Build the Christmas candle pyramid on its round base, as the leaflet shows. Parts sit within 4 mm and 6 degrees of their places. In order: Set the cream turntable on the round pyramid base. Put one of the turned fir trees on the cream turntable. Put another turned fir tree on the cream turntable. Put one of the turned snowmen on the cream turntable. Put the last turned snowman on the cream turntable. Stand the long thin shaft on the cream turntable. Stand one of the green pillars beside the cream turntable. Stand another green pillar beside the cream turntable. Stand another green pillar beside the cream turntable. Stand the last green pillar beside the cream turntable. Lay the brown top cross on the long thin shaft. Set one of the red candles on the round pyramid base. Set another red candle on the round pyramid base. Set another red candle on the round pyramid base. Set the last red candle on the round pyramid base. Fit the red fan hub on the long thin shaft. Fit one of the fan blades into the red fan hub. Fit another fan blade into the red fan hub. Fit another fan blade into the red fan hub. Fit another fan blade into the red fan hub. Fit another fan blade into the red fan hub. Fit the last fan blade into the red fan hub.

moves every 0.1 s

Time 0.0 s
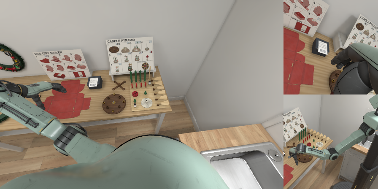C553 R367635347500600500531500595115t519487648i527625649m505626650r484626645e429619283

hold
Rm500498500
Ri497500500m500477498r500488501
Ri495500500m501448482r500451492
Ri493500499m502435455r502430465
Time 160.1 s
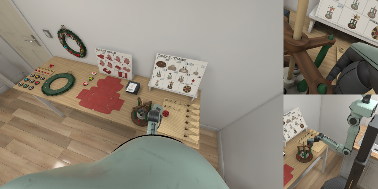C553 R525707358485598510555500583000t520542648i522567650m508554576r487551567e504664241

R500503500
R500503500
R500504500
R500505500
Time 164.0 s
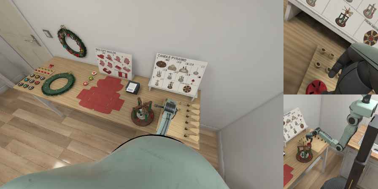C553 R557711369500600500548500588020t519529648i520583650m508553590r487548580e512662262

R500519499t500504500i500496500
R500515500
R500509500i500496500
Rt500503500i500496500
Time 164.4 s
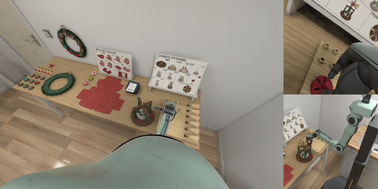C553 R557718369500600500548500588015t519532648i520580650m508553590r487548580e512662261

Ri500496500
Rt500503500i500495500
Rt500503500i500495500
Ri500495500
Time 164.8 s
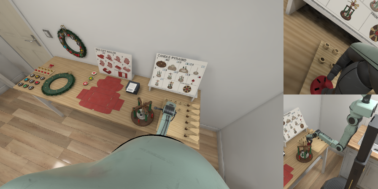C553 R557718369500600500548500588009t519535648i521574650m508553590r487548580e512662261

Rt500503500i501495500
Rt500503500i501495500
Rt500499500i500499499
R500499500t501504499i501495498m500500499r500501499
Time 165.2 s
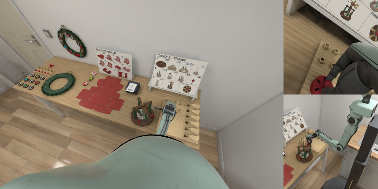C553 R557718369500600500548500588007t519536649i522571651m508553590r487548580e512662261

R500493500t501509498i501491497m500499496r500500497
R500488500t502513497i502489497r500500496
R500491500t501512497m500500496
R500497500t501512497i502488497m500500496r500500496
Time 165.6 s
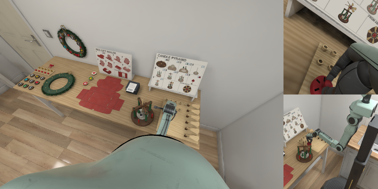C553 R557715369500600500548500588004t520537648i522570650m508552586r487548576e512662261

Rt501512497m500500496
Rm500500496r500500497
R500498500i502488496m500500496r500501497
R498487500500499500500
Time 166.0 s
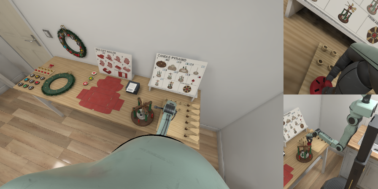C553 R557714369500600500548500588005t519537648i522569651m508552581r487548572e512662261

R494474500500497500500m500500496r500501497
R487464499500496500500
R480458499500495500500t502513497i501489496m500501497r500501498
R475457500500494500500
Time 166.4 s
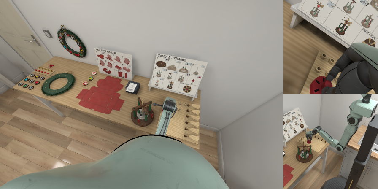C553 R552700369501600501543499590005t519537648i522569650m508553577r487550569e511662261

R472459500500494500500m500502499r500502498
R470461499500494501500
R469461500500494501500
R468462500500493501500
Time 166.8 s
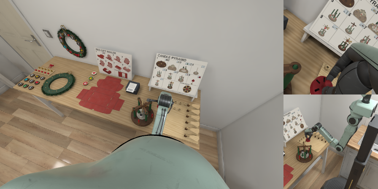C553 R539682368501600502534498594005t519538649i522570650m508554576r487552567e510662263

R467463500500493501500
R466464499500493501500
R465464500500493500500
R465464500500493500500
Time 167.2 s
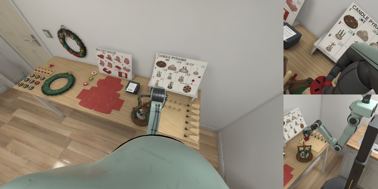C553 R524666368501600503524497597005t519538649i522570650m508554576r487552567e509661269

R466466499500493501500
R472472500500495501500
R479480500499496501500
R488489500
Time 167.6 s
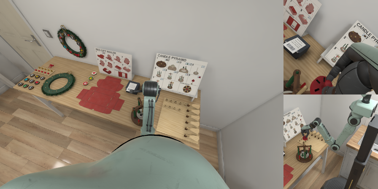C553 R512654368500600503517497599005t519538649i522570650m508554576r487552567e507659276

hold
Rt503512497
hold
hold
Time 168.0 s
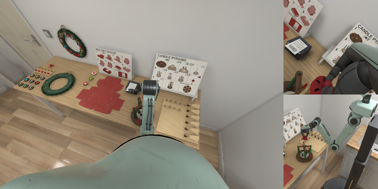C553 R511653368500600502516498599005t520538649i522570650m508554576r487552567e507659278

R498501499
R496501499
R494501499
R494501499
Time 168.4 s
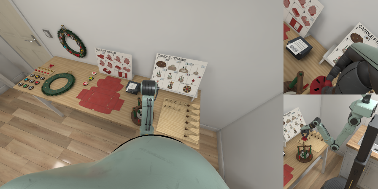C553 R509653368500600502516498599005t520538649i522570650m508554576r487552567e506659277

R495501498
R495500498501499500500
R495500499
R495501499
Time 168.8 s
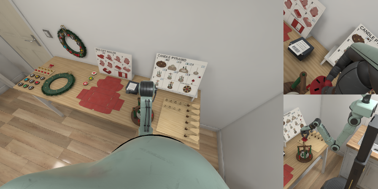C553 R507653367500600503515497599005t520538649i522570650m508554576r487552567e506659276

R495501499
R495501499500500501500
R494501499
R495501498
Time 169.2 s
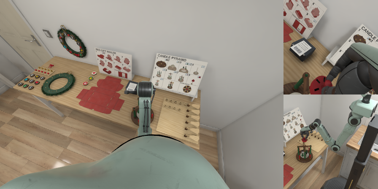C553 R505654367499600503515497599005t520538649i522570650m508554576r487552567e505660275

R497502499
R499503500
R500503500
R500503500
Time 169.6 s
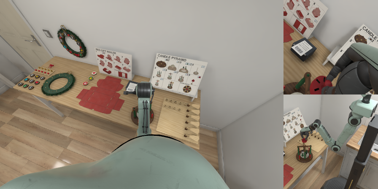C553 R504655367499600503515497599005t520538649i522570650m508554576r487552567e505660274

R500502500
R500502500
R500503500
R501504500
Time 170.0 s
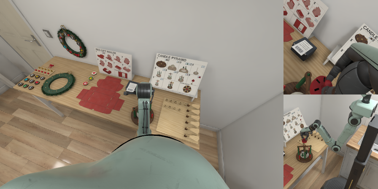C553 R504656367499600503515497599005t520538649i522570650m508554576r487552567e505660273

R501505500
R500505500
R500504500
R500504500
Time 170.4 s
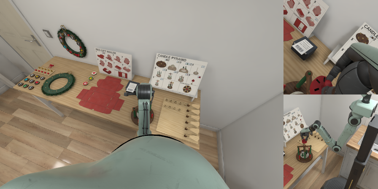C553 R504658367499600503515497599005t520538649i522570650m508554576r487552567e505661271

hold
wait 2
Rt501509497i501492497
R500499500t500502499i500498499
Rt500499500i500501500
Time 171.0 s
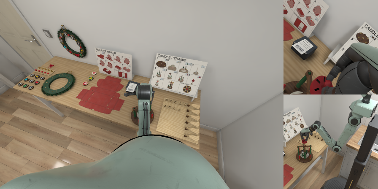C553 R504659367499600503515497599007t520537648i521571650m508554576r487552567e505661271

hold
Rt500499500
Ri500501500
Rt500497500i499503500
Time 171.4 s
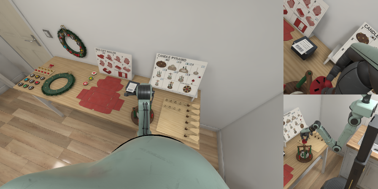C553 R504659367499600503515497599009t520535649i521572650m508554576r487552567e505661271

Rt501493500i499510499m500500502r500498504
Rt500493500m500498508r500497507
R500499500t500497500m500499505r500498509
R500493500t499501500m500499508r500499507
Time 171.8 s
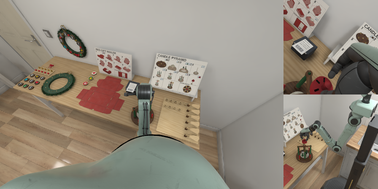C553 R504658367499600503515497599019t520529649i520581649m508553582r487549575e505661271

R500487499i500500501m500501505r500500505
R500482500r500500503
R501482499t500501500m499500503r500500502
R510495495500501500500
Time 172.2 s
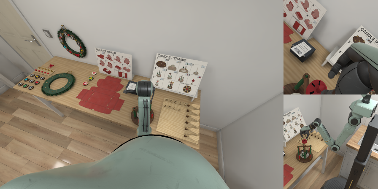C553 R505651366499600504515497599017t519531649i521581650m508553587r487549579e505659276

R520509489500502501500t500502500i500497500m500499503
R531519483500503502500t500505500i500493500
R538524479500504502500
R540527478501504503500t500504500
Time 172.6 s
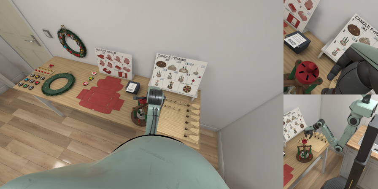C553 R518660359496600504520497598009t519535649i521575651m508552590r487549579e508662266

R540528478501504502500i500496499
R540528478501505502500t500502500i500500499
R540527479501505502500i500501500
R540527478500504502500
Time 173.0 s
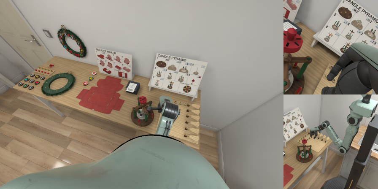C553 R536672349492600506527496596007t520537649i521575650m508552590r487549579e507664251

R540527478500504501500
R540527478501505501500
R540527478501505502500
R540527478501504502500
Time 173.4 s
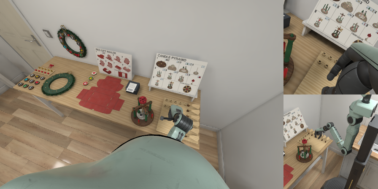C553 R554684339489599508533496594007t520538649i521575650m508552590r487549579e504664245

R540527479501504501500
R540527479501505501500
R540527478501505501500
R540526478500505501500
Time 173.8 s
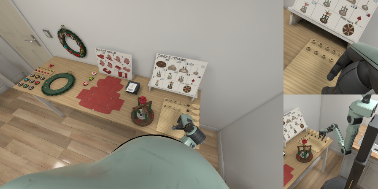C553 R571696330486598511539495592007t520538649i521575650m508552590r487549579e504664245

R541526478500504501500
R540527479501504502500
R539526480501504502500
R532522482500504501500
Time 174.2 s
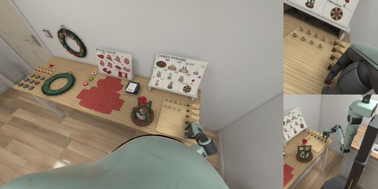C553 R588708320483598513545495589007t520538649i521575650m508552590r487549579e510664248

R524516486500503500500
R513509493
R504502498500501499500
hold
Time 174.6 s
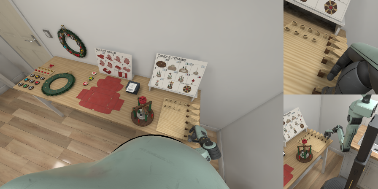C553 R593711318483598514547495588007t520538649i521575650m508552590r487549579e513663249

hold
hold
hold
R499508500
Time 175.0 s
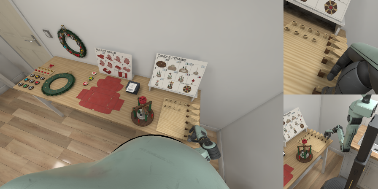C553 R593711318484598514547495588007t520538649i521575650m508552590r487549579e513663249

R499515499t500502500i500497500
R499516499t500505500i501494500
R500513499
R500508500t500505500i501494500
